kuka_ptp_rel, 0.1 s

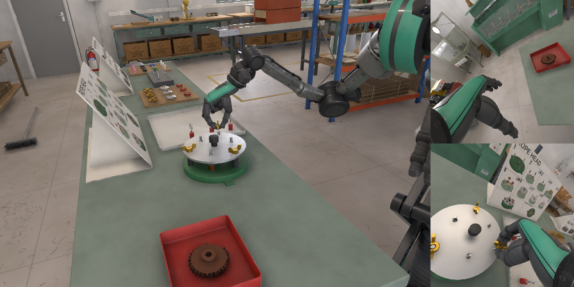R joints -5 35 44 117 26 -91 24, 366 -575 100, 0 0 -100, 69 -72 0, 10, tips 15 35 123, 23 60 125, 6 60 125, -10 43 56, -22 42 51. L joints 105 29 -78 115 65 -97 82, 461 1 264, 0 0 -100, -100 0 0, 96, tips 15 12 123, 21 -106 124, 4 -106 125, -13 -107 122, -28 -104 102. Torso joints 235. Camera 891 87 468, -54 -71 -46, -77 63 -6

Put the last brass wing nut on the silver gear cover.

R: PTP_REL {A1 -0.18, A2 -0.27, A3 -0.12, A4 0.05, A5 -0.19, A6 0.28, A7 0.04}
R: GRIP(0.0)
